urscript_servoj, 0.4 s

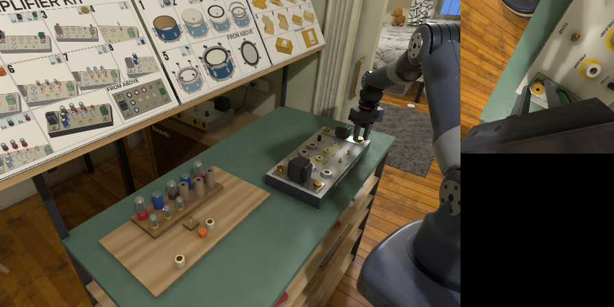R joints 37 61 57 0 63 -13, 529 -353 74, -1 0 -100, 41 91 0, 30. Torso joints 542. Base. Camera -27 611 647, 71 -46 -54, -56 -83 -2
servoj([0.6461, 1.0647, 0.9862, -0.0011, 1.0994, -0.2271])
rq_move(186)
set_torso([0.542])
set_base([0.000, 0.000, 0.0000])

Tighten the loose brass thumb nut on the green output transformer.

servoj([0.6449, 1.0668, 0.9834, -0.0033, 1.1017, -1.1413])
set_base([0.000, 0.000, -0.0001])
